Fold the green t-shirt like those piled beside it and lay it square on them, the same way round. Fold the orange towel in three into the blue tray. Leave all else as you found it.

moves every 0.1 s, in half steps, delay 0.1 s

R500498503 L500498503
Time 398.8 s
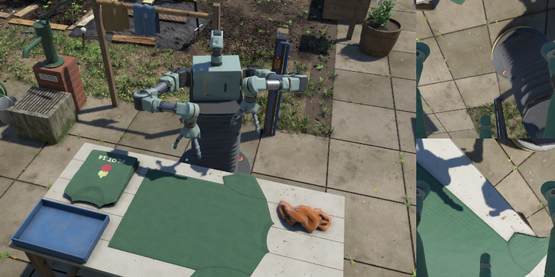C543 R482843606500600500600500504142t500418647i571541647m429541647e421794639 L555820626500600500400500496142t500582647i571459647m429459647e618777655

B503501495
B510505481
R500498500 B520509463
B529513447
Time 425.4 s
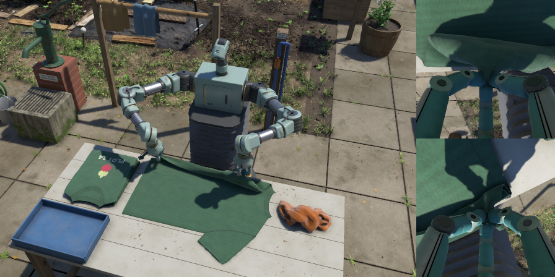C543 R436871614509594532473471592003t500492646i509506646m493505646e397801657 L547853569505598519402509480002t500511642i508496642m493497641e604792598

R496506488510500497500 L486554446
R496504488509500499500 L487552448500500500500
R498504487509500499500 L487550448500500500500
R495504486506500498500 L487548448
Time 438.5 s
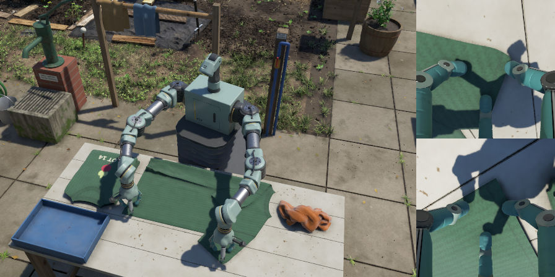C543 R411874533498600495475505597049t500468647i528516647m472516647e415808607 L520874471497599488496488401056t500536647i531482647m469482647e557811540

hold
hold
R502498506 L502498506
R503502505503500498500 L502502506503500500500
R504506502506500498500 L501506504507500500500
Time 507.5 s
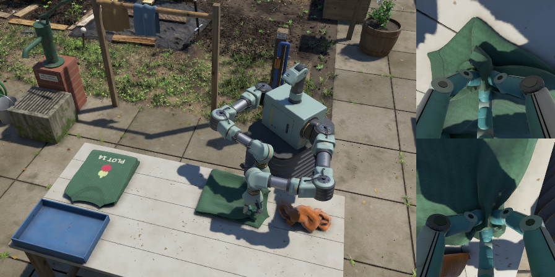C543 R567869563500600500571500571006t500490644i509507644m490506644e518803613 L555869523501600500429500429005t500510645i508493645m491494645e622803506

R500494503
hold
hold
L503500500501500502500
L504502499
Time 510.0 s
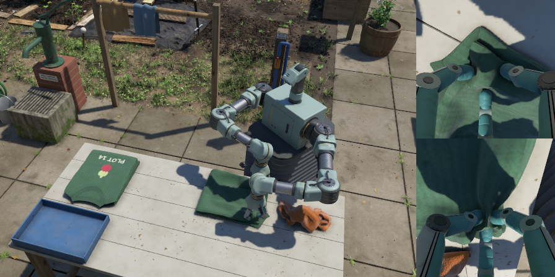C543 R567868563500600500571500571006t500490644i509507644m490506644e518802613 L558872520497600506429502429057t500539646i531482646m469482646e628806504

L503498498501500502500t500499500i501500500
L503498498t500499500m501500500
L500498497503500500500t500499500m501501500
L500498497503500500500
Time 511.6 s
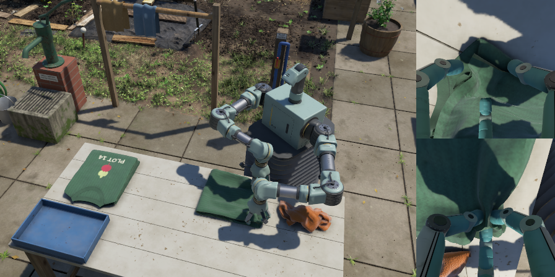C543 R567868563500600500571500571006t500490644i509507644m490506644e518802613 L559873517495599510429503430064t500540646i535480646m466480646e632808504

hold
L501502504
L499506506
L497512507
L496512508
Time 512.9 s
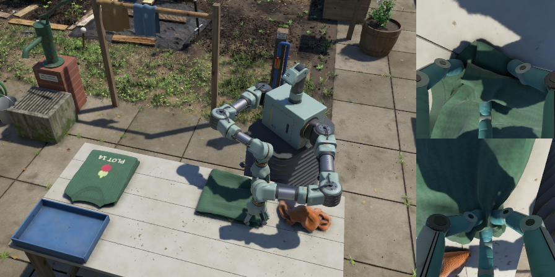C543 R567867563500600500571500571006t500490644i509507644m490506644e518802613 L558876518495599510429504430063t500540646i535480646m466480646e631810504

L501506502501500502500i500499501
hold
hold
hold
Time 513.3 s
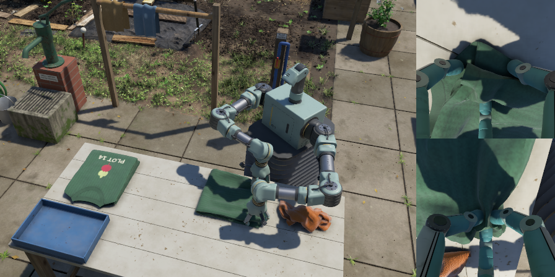C543 R567867563500600500571500571006t500490644i509507644m490506644e518802613 L558876518494599511429503430063t500540646i535480646m466480647e631810504

L501504504t500496500i496502501m504503500
L499504506
L499504508t500495500m505503500
L499504508t500496500i496502500m505503499
L499504508t500496500i496502500
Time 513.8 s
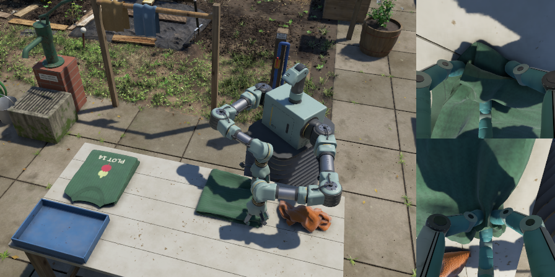C543 R567868563500600500571500571006t500490644i509507644m490506644e518802613 L558876518494599511429504430057t500536646i532482646m468481647e631810504

L499502508t500496500i496502500m505503499
L499502508t500496500m504503500
L500502510t500496500i497502500
L500504510t500496500i497502500m503503500
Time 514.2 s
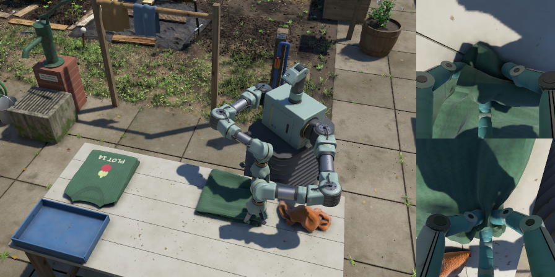C543 R567868563500600500571500571006t500490644i509507644m490506644e518802613 L557876519494599511429504430048t500531646i528484646m472483646e630810504

L500504510t500495500i497502501m504503500
L499504508i497502501
L499504508t500495500i497502500m504503500
L499504508t500495500i496502500m504503500
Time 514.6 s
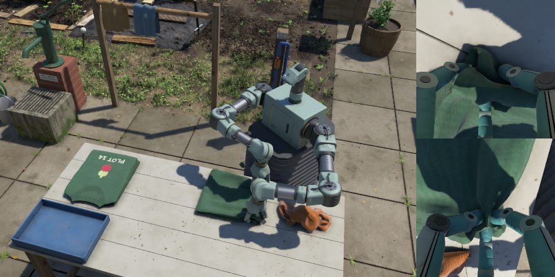C543 R567867563500600500571500571006t500490644i509507644m490506644e518802613 L557876520494599511429503430041t500527647i525486646m475485646e630810504

L499504508t500495500i496502500
L499502508t500495500m504503500
L499502508t500495500i496502500
L499504508t500494500i496502500m504503500
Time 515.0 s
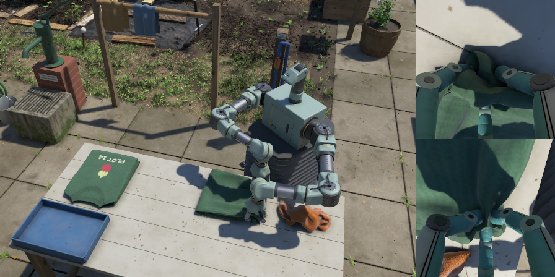C543 R567867563500600500571500571006t500490644i509507644m490506644e518802613 L557876521494599511429503430033t500522647i522488646m478486646e630810504

L499504508t500494499i495502500
L499504508t500493499i495503500m504503500
L500504510t500493499i495503499
L500504510t500499499i494503499m504503500
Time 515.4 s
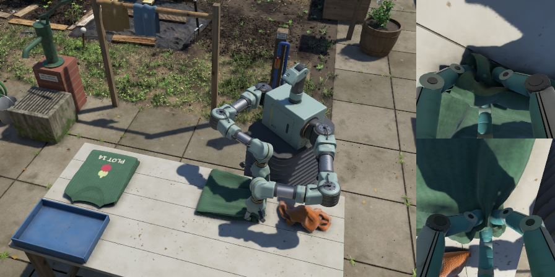C543 R567867563500600500571500571006t500490644i509507644m490506644e518802613 L557876522494599511429503430027t500518647i520489647m481488647e629810504

L498504511i494503499m504504500
Li494503499m500501500
Li494503499
L501502504499502498500i493503499
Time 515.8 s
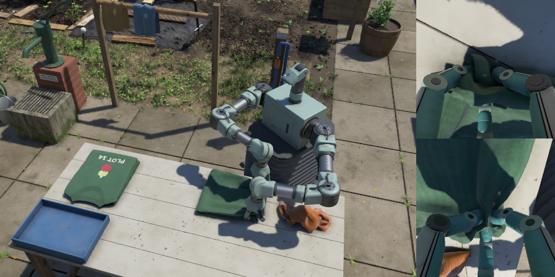C543 R567867563500600500571500571006t500490644i509507644m490506644e518802613 L556876523494599511429503429023t500519647i518491647m483489647e629810504

L501502504i497501499m500501500
L501504504t500486494i483509490m516510492
Lt500475486i469517477m530518480
L501504504500500500500t500469479i463521466m537522469
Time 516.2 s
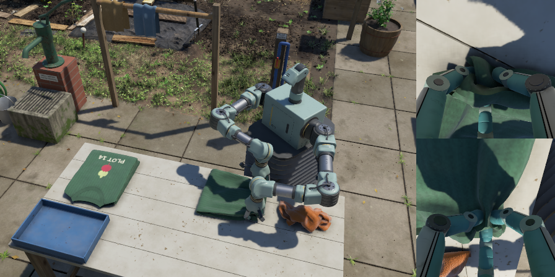C543 R567868563500600500571500571006t500490644i509507644m490506644e518802613 L556876523494599511429504430018t500517646i514493646m484490646e628810504

Lt500473481i468518470
Lt500474482i469516471m533519471
Lm533519472
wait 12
L501500502
R500496503 L500496503
R498494504501500502500 L498488504499500498500
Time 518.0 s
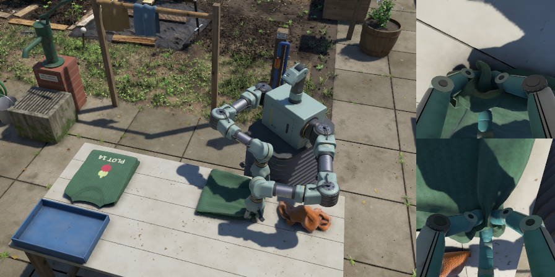C543 R567868563500600500571500571006t500490644i509507644m490506644e518802613 L556876523494599511429504430007t500511644i508497643m488492644e629810504

L493478505496500498500
R496492505 L489468505
R496490505 L486460505495500496500
R495488506 L485456506495500496500
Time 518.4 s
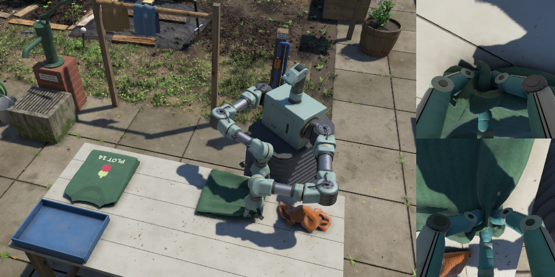C543 R567867563500600500571500571006t500490644i509507644m490506644e518801613 L555873523495599510429503430007t500511643i508497643m488492644e627809504

R490484507 L481456508495500496500
R486478508 L477456509493500497500
R477470509 L473454510
R471462511m532481471 L468452510493500497500
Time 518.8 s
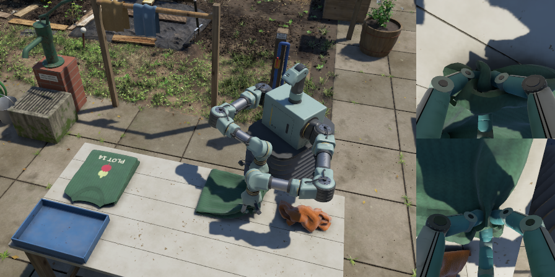C543 R565864564500600500571500571006t500490644i509507644m490506644e517800614 L552867524497600507429503430007t500511643i508497643m488492644e623804505

R465456513 L464448511493500497500
R462450512 L460448513493500497500
R460448513 L460448513493500497500
R460450513 L462452512
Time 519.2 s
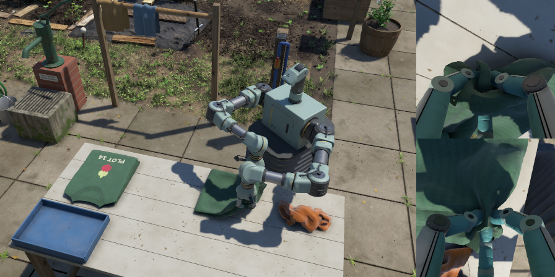C543 R559858565500600500571500571006t500490644i509507644m490506644e514795618 L546859525498600503429501430006t500511643i508497643m488492644e616799508

R463452514 L466458511496500498500
R466458511 L470462509496500498500
R475466510 L477470509
R481476508 L483478507497500500500
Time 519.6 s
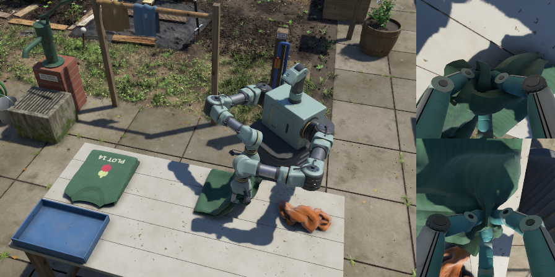C543 R553850567500600500571500571006t500490644i509507644m490506644e512790623 L540852527500600501429501430006t500511643i508497643m488492644e610794511

L492486506497500500500
hold
R500496503 L500496503
hold
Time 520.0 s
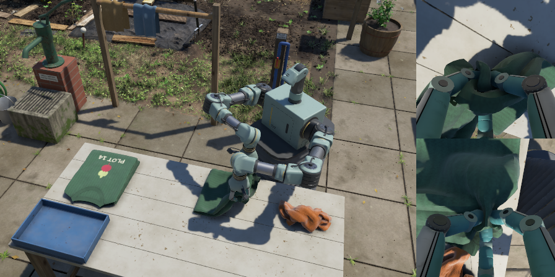C543 R551848568500600500571500571006t500490644i509507644m490506644e511788625 L538850527500600500429500430006t500511643i508497643m488492644e607792513

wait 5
R502490503e499496498 L501490502e496492501
R502478503e499484498 L501476502e496480501
R502460503e499468498 L501458502e496464501
R501444504e500454500 L501444504e496452501
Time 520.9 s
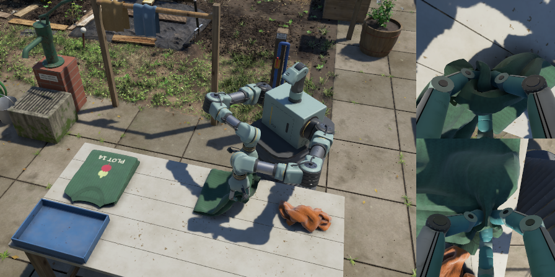C543 R551846568500600500571500570006t500490644i509507644m490506644e511787625 L538848527500600500429500430006t500511643i508497643m488492644e607790513

R501434504e500444500 L501434504e495444503
R500436503e500442500 L501436504e495444503
R500438503e500444500 L501438502e495444503
R500446503e500450500 L501446502e496450501
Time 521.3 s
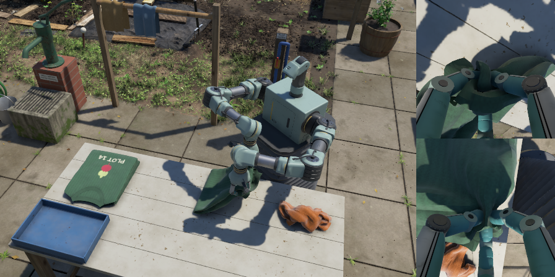C543 R551836568500600500571500571006t500490644i509507644m490506644e511778625 L538838527500600500429500430006t500511643i508497643m488492644e607781513

R501448504e499452498 L501446502e496450501
R502446503e499450498 L500444503e496450501
R501440504e500446500 L501438504e494446502
R501442504e500448500 L501442504e494448502
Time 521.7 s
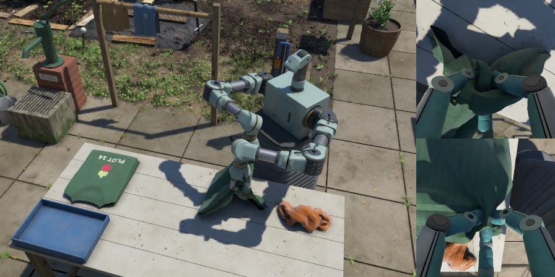C543 R551827568500600500571500571006t500490644i509507644m490506644e511769625 L538830527500600500429500430006t500511643i508497643m488492644e607772513

R501446504e500450500 L501446504e494450502
R501450504e499452498 L502448503e496452501
R501456502e498456497 L501454502e494454499
R501468502e498468497 L501466502e494466499
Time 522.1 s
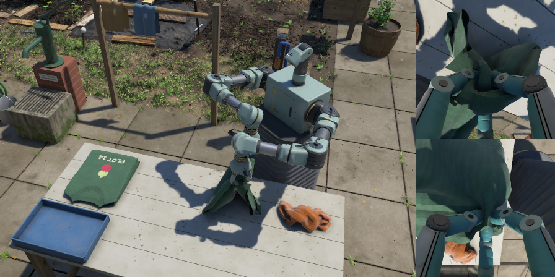C543 R551819568500600500571500571006t500490644i509507644m490506644e511760625 L538821527500600500429500430006t500511643i508497643m488492644e607763513

hold
hold
hold
R501494504
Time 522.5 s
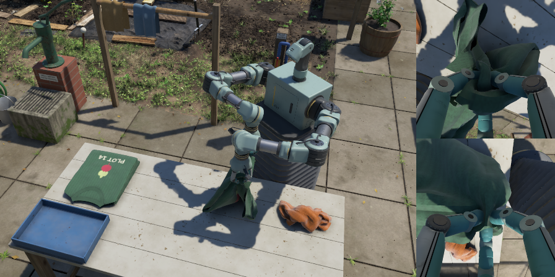C543 R551816568500600500571500571006t500490644i509507644m490506644e511756625 L539818527500600500429500430006t500511643i508497643m488492644e607759513

hold
R501494504 L501494504
hold
hold
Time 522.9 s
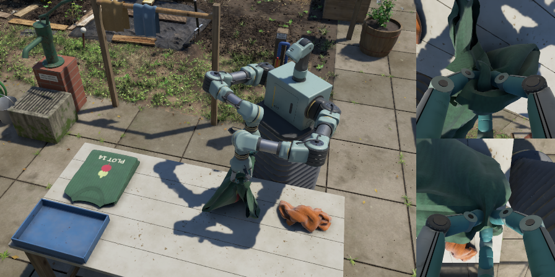C543 R551816568500600500571500571006t500490644i509507644m490506644e511756625 L539818527500600500429500430006t500511643i508497643m488492644e607759513

R500494503500502500500 L500492503
R499492506 L498490504
R495484506 L495482503
R493478507499500498500 L492478506
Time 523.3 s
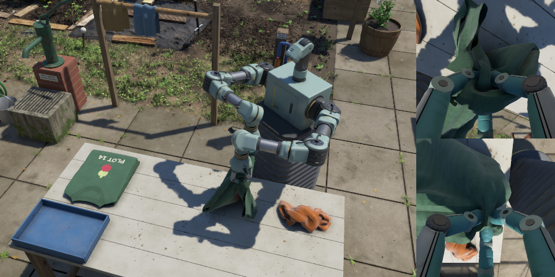C543 R551815568500600500572500570006t500490644i509507644m490506644e511755625 L538817527500600500429500430006t500511643i508497643m488492644e607758513

R490472507 L489470505
R489468508 L487466506
R484462509 L486460508
R483458510 L484458509
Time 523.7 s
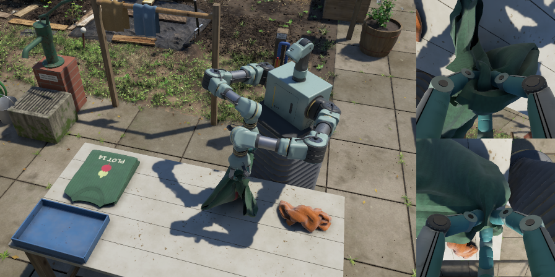C543 R549812568500600500571500570006t500490644i509507644m490506644e510753627 L536813528500600500429500430006t500511643i508497643m488492644e606756514

R481454508 L481456508
R481454511500498500500 L483454510501498502500
R480452517500496500500 L485452513501496502500
R479452522500494500500 L488452518500494500500
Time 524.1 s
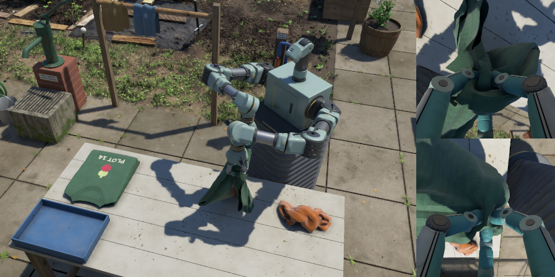C543 R546805569500600500571500570006t500490644i509507644m490506644e510749629 L533807529500600500429500429006t500511643i508497643m488492644e603752517

R480454527498492501500 L493452525498492501500
R481456533500488500500 L496454530498488501500
R481458538501484502500 L504458534500484500500
R484462543501482502500 L509460537500482500500
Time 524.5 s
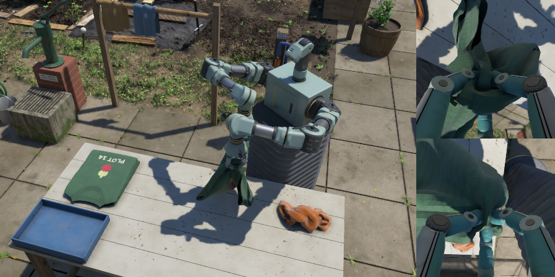C543 R543797573500600500567500574006t500490644i508507644m490506644e509744634 L532799532499600500433500426006t500511643i508497643m488492644e602748519

R484466546500480500500 L516466540500480500500
R486472549500478500500 L520470542500478500500
R488478552500476500500 L526476548500476500500
R494484553500474500500 L530482550500476500500
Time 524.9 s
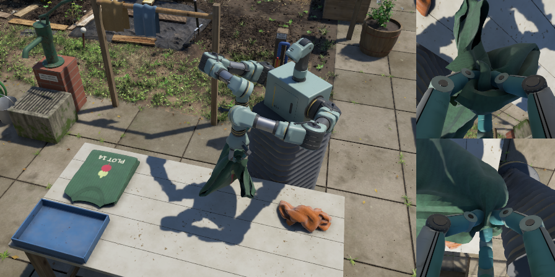C543 R540792581500600500558500581006t500490644i508507644m490506644e507740641 L535794538500600500442500418006t500511643i508497643m488492644e602745520

R497490554500474500500 L537490552500474500500
R498494553500472500500 L541494554500472500500
R501496553500472500500 L546496555500470500500
R503498552500470500500 L548498557500470500500
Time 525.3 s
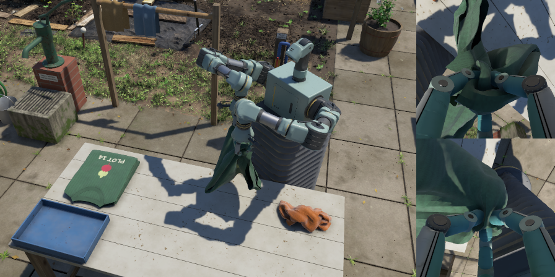C543 R539791590500600500543500590006t500490644i508507644m490506644e503738650 L541793548499600500457500410006t500511643i508497643m488491644e605744519

R505498553500470500500 L550498557500470500500
R507498551503470500500 L552498559502470499500
R509498550501470502500 L554496560502470499500
R511498546500470500500 L554496560502470499500
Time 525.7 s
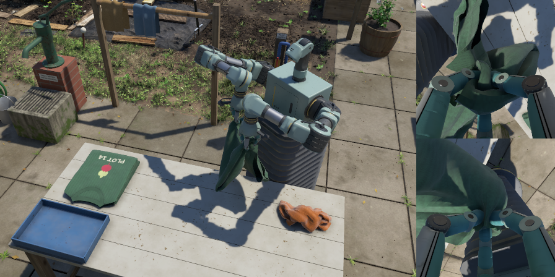C543 R540791597500600500529500596005t500490644i507507644m490505644e501738655 L549793556499600500471500404006t500511643i508497643m489491644e607745518

R511498544500472500500 L553496558500472500500i469516472
R511496544502472499500 L552498559500472500500
R509496540500474500500 L548498557500474500500
R509496537500474500500 L544498555500474500500
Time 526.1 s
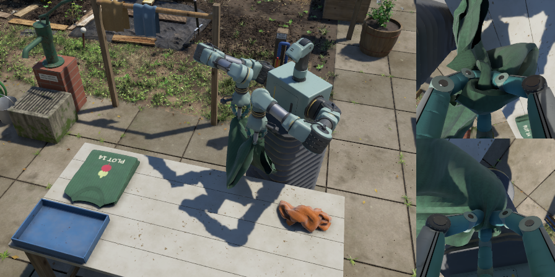C543 R542791604500600500513500599005t500490644i507507644m489505644e500738660 L558793565499600500487500401006t500511643i508497643m489491644e608746517

R508498536500476500500 L540498553502476499500
R507498534500478500500 L536496551502478499500
R505498531500480500500 L531496547500480500500
R501498526500482500500 L526496540500482500500
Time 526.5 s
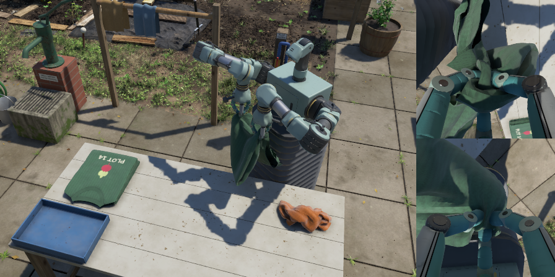C543 R543791610500600500500500600005t500490644i507507643m489505644e499738664 L564793573500600500501500400006t500511643i508497643m490491643e606747518

R501498522500484500500 L520498535500486500500
R501498519500488500500 L516498530502488499500
R500498514500490500500 L511498522500492500500
R501498512 L509498516500494500500
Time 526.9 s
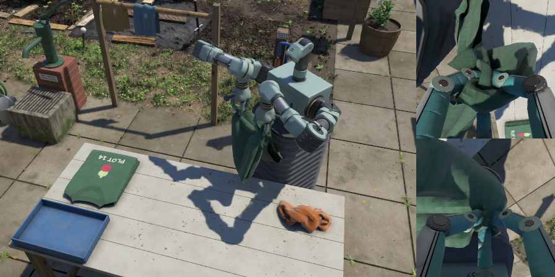C543 R543791613500600500491500600005t500490644i506507643m489505644e498738667 L567793579500600500509500400006t500511643i508497643m490490643e603747519

hold
hold
hold
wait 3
R504498499 L503496500
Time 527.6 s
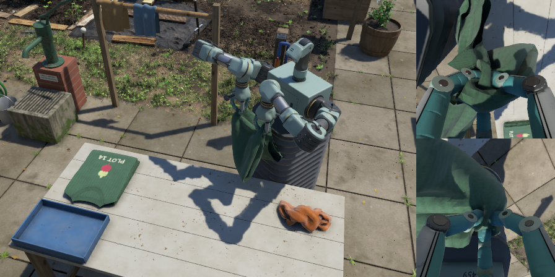C543 R542791614500600500489500599005t500490644i506507643m489505644e498739668 L568793580500600500511500401006t500511643i508497643m490490643e601747520

hold
hold
L503498500
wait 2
R501496502
hold
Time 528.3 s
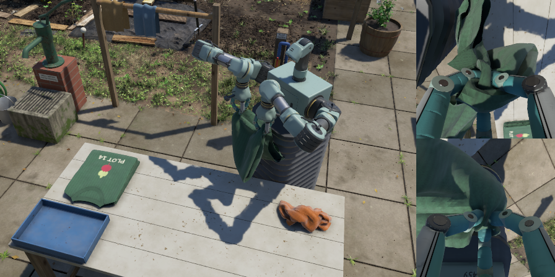C543 R543791614500600500489500599005t500490644i506507643m489505644e498738667 L568793580500600500511500401006t500511643i508497643m490490643e602747520

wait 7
B500499501
B502495502
B504490504
B506485507
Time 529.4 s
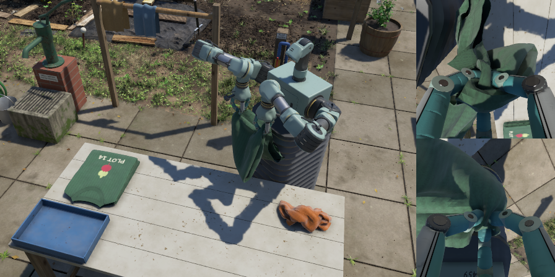C543 R543791614500600500489500599005t500490644i506507643m489505644e497738668 L568793580499600500511500401006t500511643i508497643m490490643e601747520

B508480509
B510474511
B511469513
B513465516
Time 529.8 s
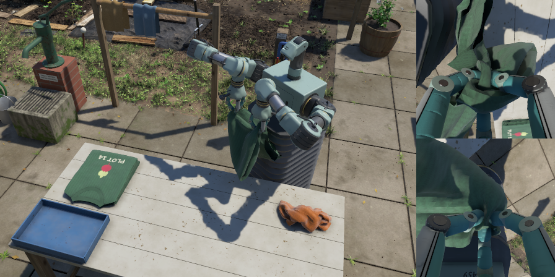C543 R535791617500600500486500599005t500490644i506507643m489505644e486738670 L561793584499600500514500401006t500511643i508497643m490490643e595747526

B515461518
B517457520
B519452521
B521448523
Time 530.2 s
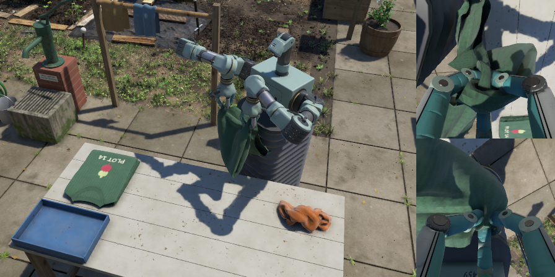C543 R523791622500600500482500598005t500490644i506507643m489505644e474738672 L551793589499600500519500402006t500511643i508497643m490490643e589747532

B522445524
B523442526
B524439527
R502498503 B525436529
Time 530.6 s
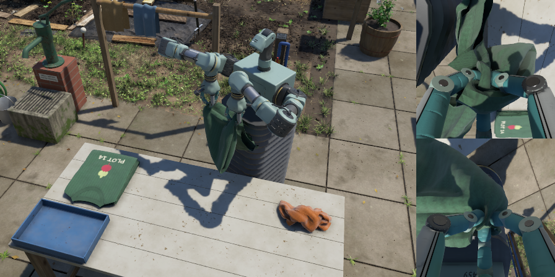C543 R504791627500600500475500597005t500490644i506507643m489504644e452738674 L534793597500600500525500403006t500511643i508497643m490490643e576747543

B526434530
B528432531
B529430531
B529429532
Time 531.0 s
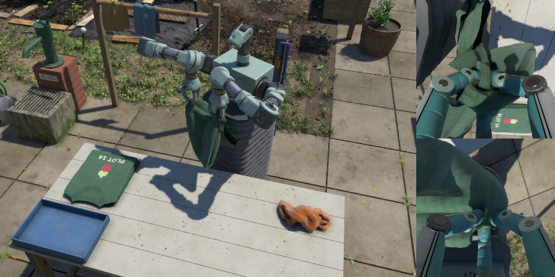C543 R481791633500600500467500594005t500490644i506507643m489504644e425738674 L513793605499600500534500406006t500511643i508498643m491490643e559747554

B529428533
B529428533
B529427533
Ri472480472 B529427532
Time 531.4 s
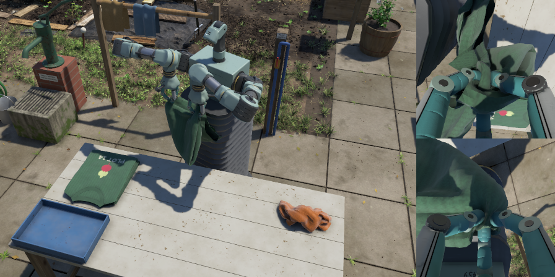C543 R454791636500600500458500591005t500490644i506508643m489504644e395738672 L489793611500600500542500409006t500511643i508498643m491490643e540747565

B529427532
B529429532
B529430532
L503498500500498500500 B528431531
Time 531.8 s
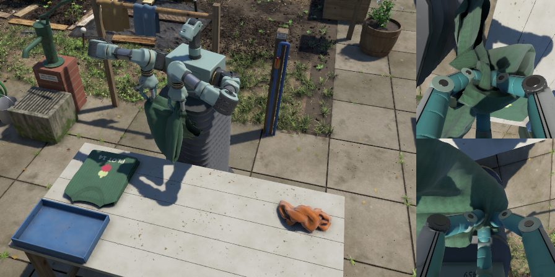C543 R425791637500600500449500586005t500490644i505508643m489504644e358738666 L462793616500600500552500414006t500511643i508498643m491490643e515747577

B527433530
B526436529
B525438528
B523441527
